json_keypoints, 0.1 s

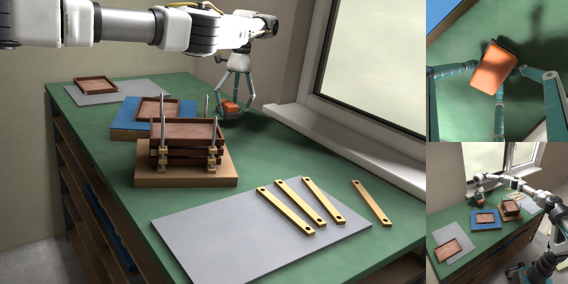R 527 -685 846, -8 2 -100, 46 -88 -5, 40, tips 0 -44 198, 14 13 196, -11 12 196. Base. Camera -606 -572 1290, 90 -4 -44, -1 -100 8
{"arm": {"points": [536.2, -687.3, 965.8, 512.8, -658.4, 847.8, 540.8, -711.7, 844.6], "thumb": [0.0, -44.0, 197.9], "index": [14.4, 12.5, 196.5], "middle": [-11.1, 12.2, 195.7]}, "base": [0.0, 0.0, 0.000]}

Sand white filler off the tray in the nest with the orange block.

{"arm": {"points": [535.4, -689.5, 932.7, 515.8, -667.6, 814.2, 536.9, -707.7, 812.0], "thumb": [0.0, -5.5, 188.7], "index": [13.3, -10.0, 191.8], "middle": [-13.9, -8.7, 192.6]}, "base": [0.1, 0.1, 0.000]}
